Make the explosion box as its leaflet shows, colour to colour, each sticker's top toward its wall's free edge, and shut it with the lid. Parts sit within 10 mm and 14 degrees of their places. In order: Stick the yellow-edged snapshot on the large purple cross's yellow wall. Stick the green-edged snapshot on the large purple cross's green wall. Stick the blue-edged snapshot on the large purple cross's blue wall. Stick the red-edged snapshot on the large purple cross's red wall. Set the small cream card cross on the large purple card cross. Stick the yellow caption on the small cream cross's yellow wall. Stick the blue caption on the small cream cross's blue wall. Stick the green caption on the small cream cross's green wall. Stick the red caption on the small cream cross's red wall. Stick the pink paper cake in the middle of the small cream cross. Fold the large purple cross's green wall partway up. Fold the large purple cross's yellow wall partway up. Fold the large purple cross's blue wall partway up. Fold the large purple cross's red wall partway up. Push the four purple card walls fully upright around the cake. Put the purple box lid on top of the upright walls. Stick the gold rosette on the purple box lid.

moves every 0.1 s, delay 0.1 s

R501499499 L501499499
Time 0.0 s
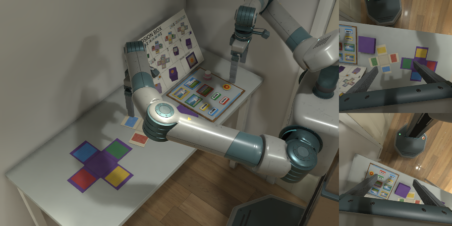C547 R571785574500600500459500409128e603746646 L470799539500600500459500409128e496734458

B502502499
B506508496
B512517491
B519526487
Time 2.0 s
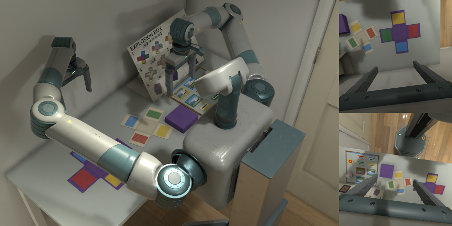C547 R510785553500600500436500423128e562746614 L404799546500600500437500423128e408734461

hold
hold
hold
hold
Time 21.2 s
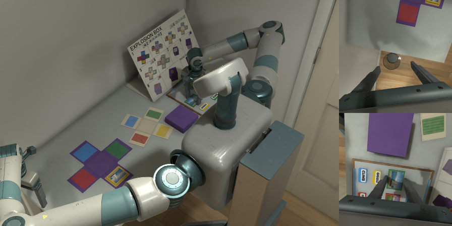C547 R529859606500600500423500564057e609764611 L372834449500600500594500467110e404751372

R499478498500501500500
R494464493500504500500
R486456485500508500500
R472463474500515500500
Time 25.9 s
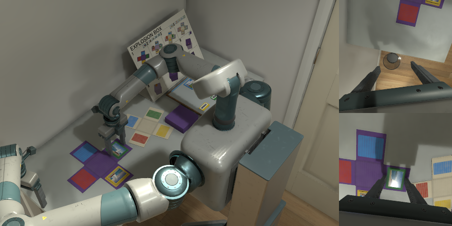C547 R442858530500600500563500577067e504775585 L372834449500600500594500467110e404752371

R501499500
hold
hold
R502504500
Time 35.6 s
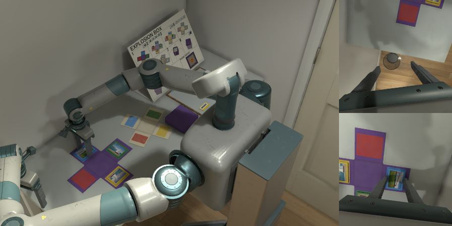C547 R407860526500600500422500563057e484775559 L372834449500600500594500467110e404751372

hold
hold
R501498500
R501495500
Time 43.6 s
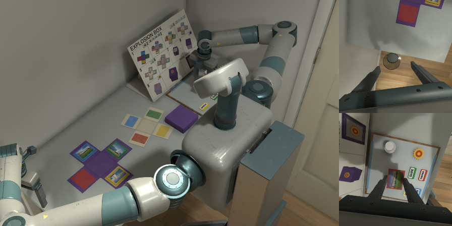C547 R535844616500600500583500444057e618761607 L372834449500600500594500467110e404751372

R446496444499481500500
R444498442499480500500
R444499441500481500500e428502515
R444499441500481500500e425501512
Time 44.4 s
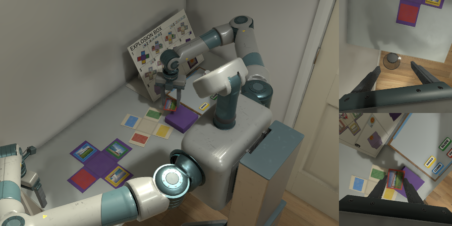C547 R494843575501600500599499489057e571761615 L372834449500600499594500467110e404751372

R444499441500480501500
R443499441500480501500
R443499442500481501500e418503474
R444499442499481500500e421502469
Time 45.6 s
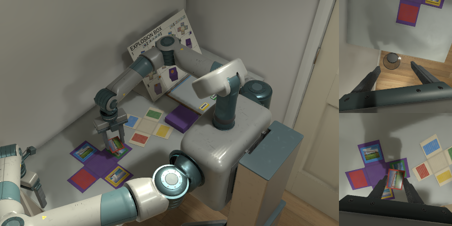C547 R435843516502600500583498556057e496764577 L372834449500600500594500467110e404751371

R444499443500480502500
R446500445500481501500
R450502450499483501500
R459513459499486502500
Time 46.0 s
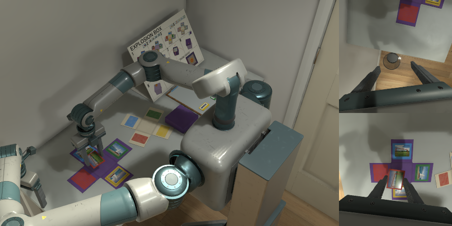C547 R418844499502600500570498571057e481766554 L372834449500600500594500467110e404751372

R470524470500489502500
R483530483
R492527493
R498518500
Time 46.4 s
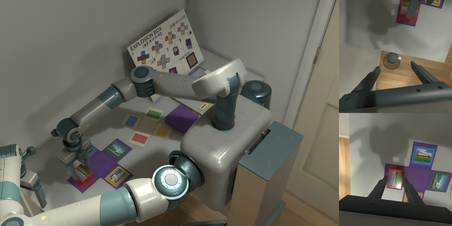C547 R410852491501600500563499577057e476771542 L372834449500600500594500467110e404751372

hold
hold
hold
hold
hold
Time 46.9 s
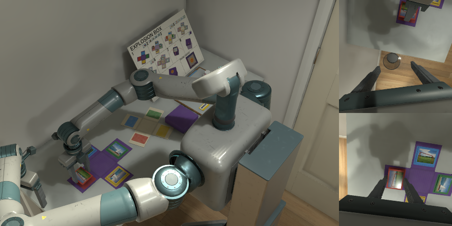C547 R410855491501600500563499577057e477773542 L372834449500600500594500467110e404751372

hold
R503499501
hold
hold
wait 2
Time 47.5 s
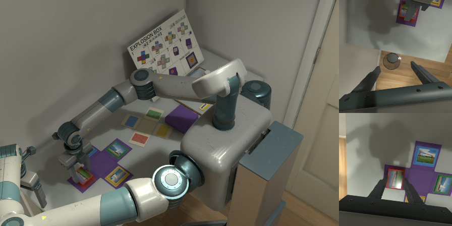C547 R410855491501600500563499577057e477773542 L372834449500600500594500467110e404751372

R502506501
R502512501499500501500
R502516501
R502513501
hold
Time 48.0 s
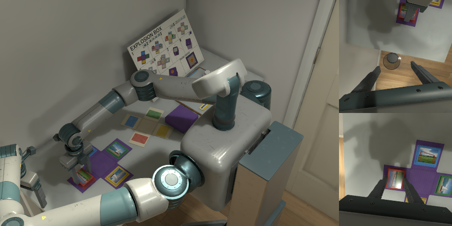C547 R410859492500600500563500577057e477776543 L372834449500600500594500467110e404751372

R501503500500500500510
hold
hold
hold
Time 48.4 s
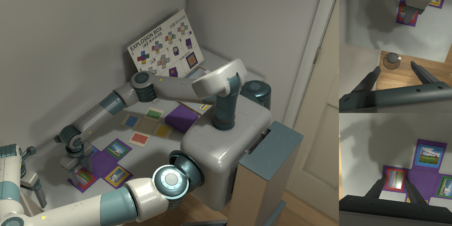C547 R410860492500600500563500577067e477776542 L372834449500600500594500467110e404751372

R502498500
R502494500
R502491500
R501491500
hold
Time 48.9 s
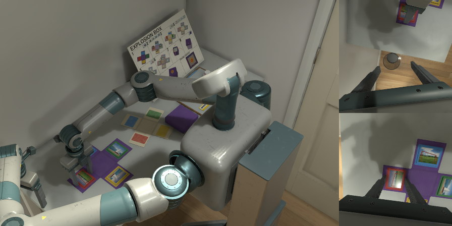C547 R411859492500600500563500577067e477775543 L372834449500600500594500467110e404751372

hold
hold
R502499500500500500468
hold
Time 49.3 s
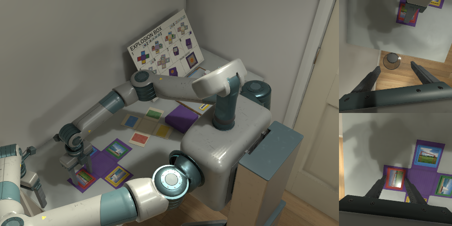C547 R410858492500600500563500577058e477775543 L372834449500600500594500467110e404751372

hold
hold
R501501500
R501506500
R501508500
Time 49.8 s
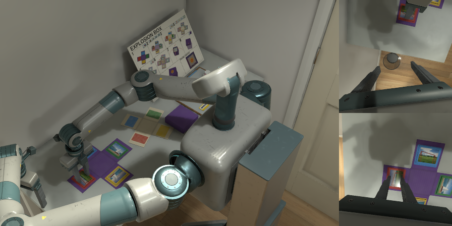C547 R410858491500600500563500577035e477775542 L372834449500600500594500467110e404751372

hold
hold
hold
hold
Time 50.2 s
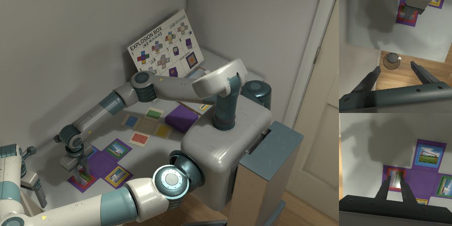C547 R410860492500600500563500577035e477776542 L372834449500600500594500467110e404751372

R502493500
R503482502
R507467510500499501500
R514458520500497501540
R524463536500496500540
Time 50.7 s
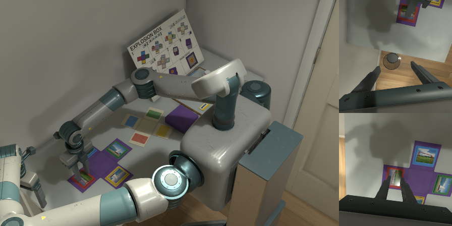C547 R412852494500600500562500578053e478771547 L372834449500600500594499467110e404751372

R532475548500494500540
R538488559500494499519
R541494564500493499500
R544496566500493499500
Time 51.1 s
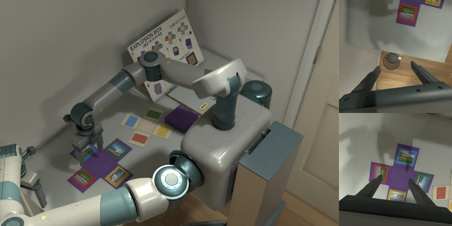C547 R423845512499600500557501582094e488766567 L372834449500600500594500467110e404751372

R545497567500492499500
R545497567500492499500
R544498567500492499500e549494550
R544498567500493499500
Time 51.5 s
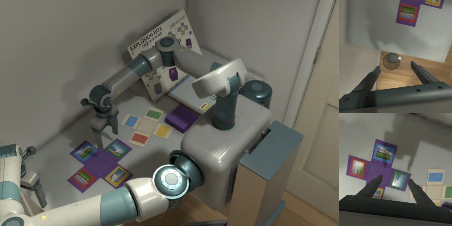C547 R438844535499600500549500587094e505764587 L372834449500600500594500467110e404751371

R544497567500493499500
R543497566500493499500
R542497564500493499500
R537498556500494499500
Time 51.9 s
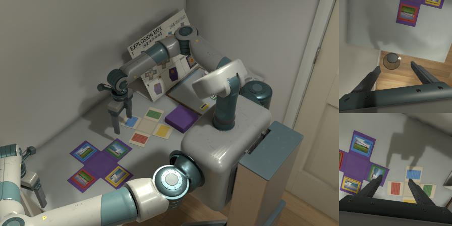C547 R454844560500600500541501591094e524762601 L372834449500600500594500467110e404752371

R531499546500495500500
R521503531500496500500
R513507518
R506507508
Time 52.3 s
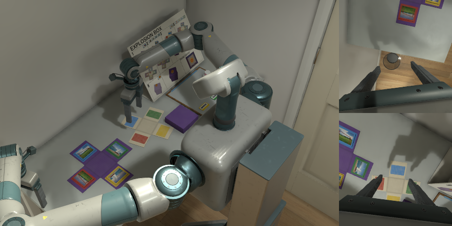C547 R460845570499600499537501593094e536763607 L372834449500600500594500467110e404752371

hold
hold
hold
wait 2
R501500499
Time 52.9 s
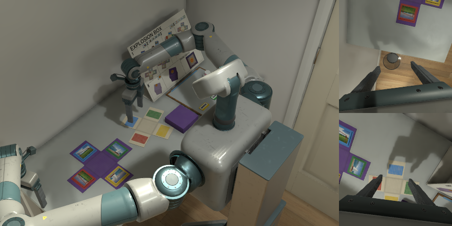C547 R461846570500600500537500593094e536764607 L372834449500600500594500467110e404752371

Re496498498
hold
hold
hold
R501499500
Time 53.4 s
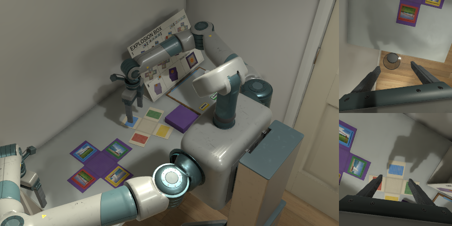C547 R461846570500600500537500593094e536763607 L372834449500600500594500467110e404750372

hold
R501500500
R501509500
R501519500
R501530500
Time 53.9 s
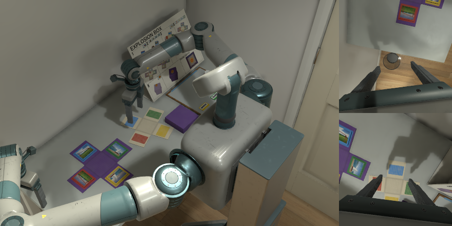C547 R460849570500600500537500593094e536764607 L372834449500600500594500467110e404750372

R502534500501500500500
R502531500
R501522500
R501512500
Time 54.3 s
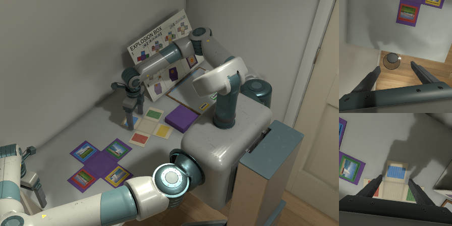C547 R460860570500600500537500593094e535770606 L372834449500600500594500467110e404750372

R501505500500500500474
hold
hold
hold
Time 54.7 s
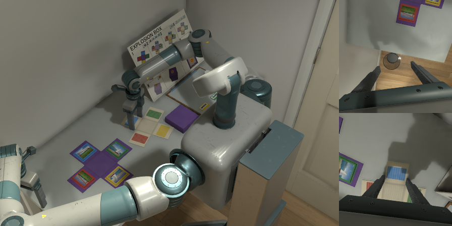C547 R460861570500600500537500593075e535771606 L372834449500600500594500467110e404750372

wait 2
R502498500500500501490
R502490500
R501480499
R497466493500501500500
R493457485500503499500
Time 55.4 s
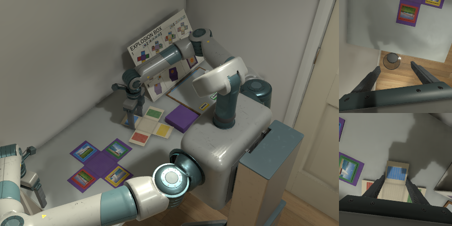C547 R460855569500600500537500593075e535769606 L372834449500600500594500467110e404750372

R484459470500505500500e473477489
R476470456500507500500
R470484444500508500500
R466494439500509500500
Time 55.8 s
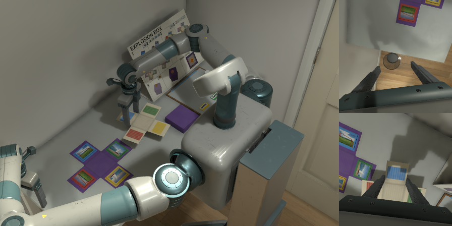C547 R454845559500600500542500591075e524762601 L372834449500600500594500467110e404751372

R465500436500509500500
R464502436499509500500
R459501440499509501500
R454501446500509501500
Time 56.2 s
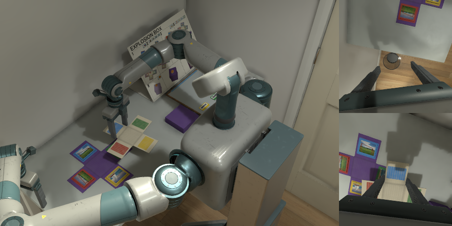C547 R440845535501600500553500585075e506765587 L372834449500600500594500467110e404751372

R448501455500509501500
R447503464500508501500
R452509474500507501500
R461516483500505502500
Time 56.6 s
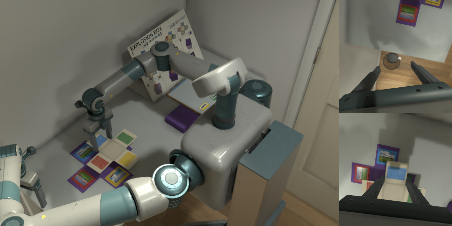C547 R424846523501600500560499580075e491767570 L372834449500600500594500467110e404751372

R476520491
R488519497
R497513500
hold
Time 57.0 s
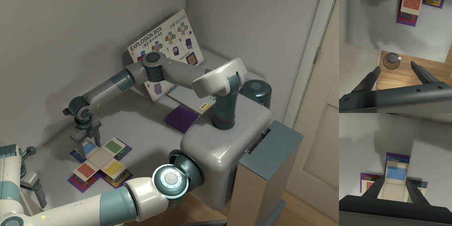C547 R416853519500600500563500577075e487771564 L372834449500600500594500467110e404751372

hold
hold
R502508500
R502515500
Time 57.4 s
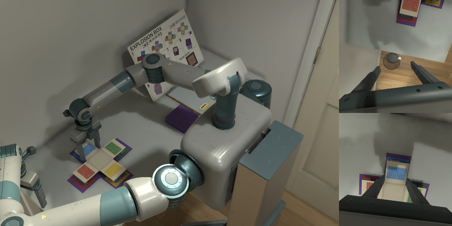C547 R415854519500600500563500578075e487772564 L372834449500600500594500467110e404751372

R502519500
R501516500
R501509500
R501504500500500500517
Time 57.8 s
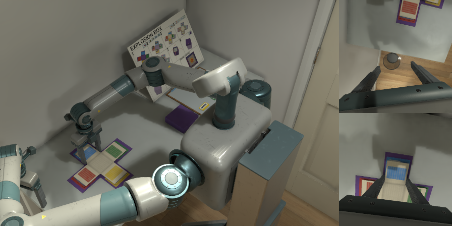C547 R415860519500600500563500578076e487775563 L372834449500600500594500467110e404751372

hold
hold
hold
hold
hold
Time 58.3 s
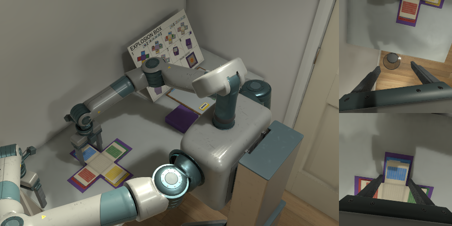C547 R415860519500600500563500578092e487776563 L372834449500600500594500467110e404751372

R502488500
R503477501
R510463505500494500500
R519456511500487500478
R534464520500477500500
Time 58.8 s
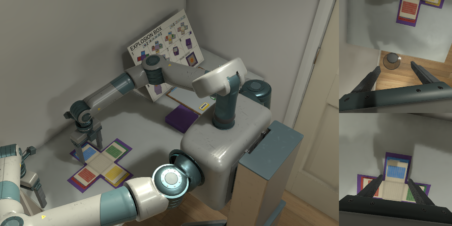C547 R417852520500600500560500580092e489770567 L372834449500600500594499467110e404751372

R546477528500468500500e530480543
R557491534500461499500
R563496538500457499500
R565499539500455499500
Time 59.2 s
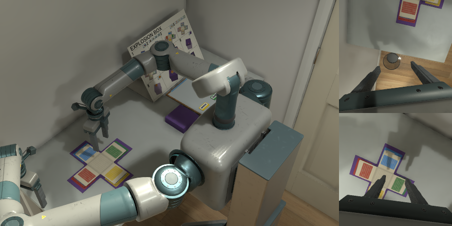C547 R432845529499600501527500596070e501764583 L372834449500600500594499467110e404751372

R566499539500454499500
R566500538500454499500
R566500539500454498500
R566500539500454498500
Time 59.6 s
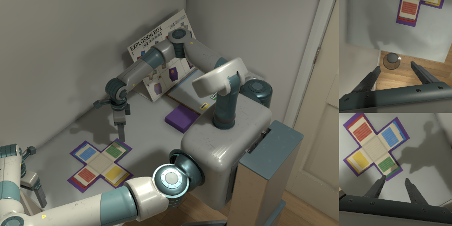C547 R453844542499600501474499597070e520762599 L372834449500600500594499467110e404751372

R566500539500454499500e564493534
R566500539500454499500
R566500539500455499500
R566500538500455499500
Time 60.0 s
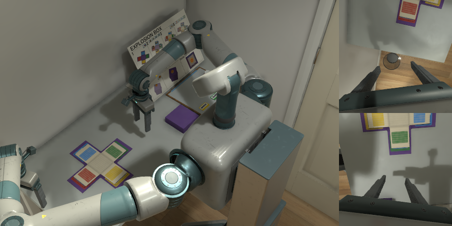C547 R475844555499600500428499569070e543760610 L372834449500600500594500467110e404750372

R565500538500455499500
R565500538500454499500e576494514
R565500539500454499500e578494509
R565499538500454499500e580494504
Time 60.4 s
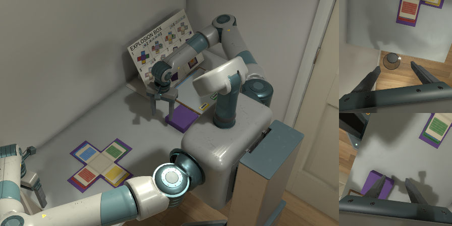C547 R497845568499600500403499523070e570758615 L372834449500600500594500467110e404750372

R565499538500455499500e582495498 Le499499502
R565500538501455499500e583498493
R564500538501455499500e582499488
R562499537501456499500e578501482
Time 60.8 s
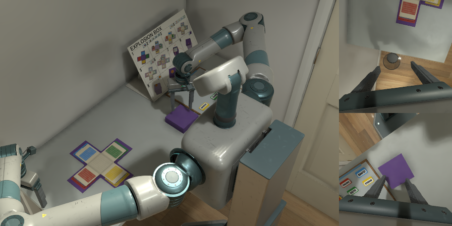C547 R519845582499600500405499470070e599757613 L372834449500600500594500467110e404750372

R558500534500458499500e571502479
R550508529500465499500e556505481
R539515523500472499500e540506484
R524521514501483500500e520507491
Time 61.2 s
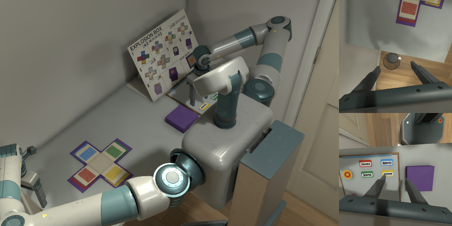C547 R538846593499600499428499430070e621758606 L372834449500600500594500467110e404750372

R512522506501491500500e504504498
R504516501e497503501
hold
hold
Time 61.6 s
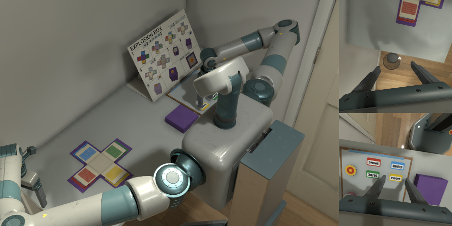C547 R542853595500600500437499423070e623760605 L372834449500600500594500467110e404750372

hold
R500507500500501500500
R499514500
R499518500
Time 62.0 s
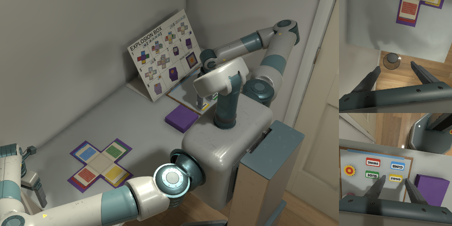C547 R542856596500600500436500423070e622760606 L372834449500600500594500467110e404750372

R499515500500501500500
R500509500
R501504499501501500473
hold
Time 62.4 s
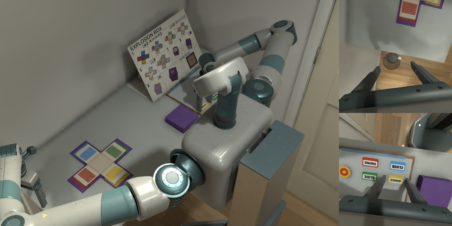C547 R542859596500600500435500424053e620761607 L372834449500600500594500467110e404750372

hold
hold
R500498500
R500489500
R499478499
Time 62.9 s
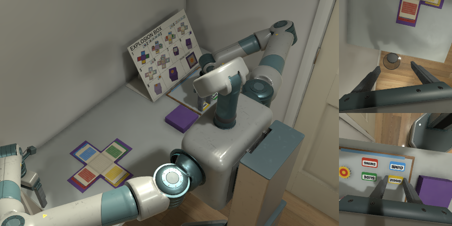C547 R542858596500600500435500424053e620761607 L372834449500600500594500467110e404751372

R494463493500506500500
R487456485500513500500
R475462474500523500500
R465476464499532500500e453491517
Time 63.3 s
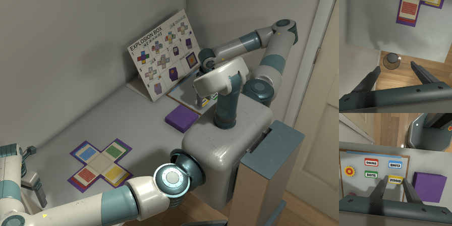C547 R539847593500600501429500430053e619758607 L372834449500600500594500467110e404750372

R457490456499539500500e434493520
R453497452499543500500e424497519
R451499450499545500500e420500516
R451499449499545501500e417502510
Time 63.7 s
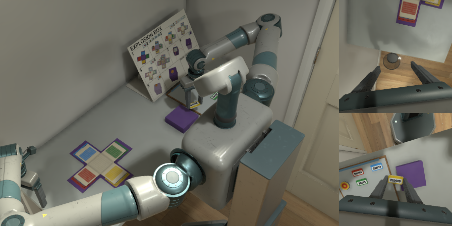C547 R524843579501600501405501468053e595757614 L372834449500600499594499467110e404750372

R451499449500546501500e416504506
R451500450500546501500e415506499
R451499450500546501500e417508494
R451499450499546501500e419508488
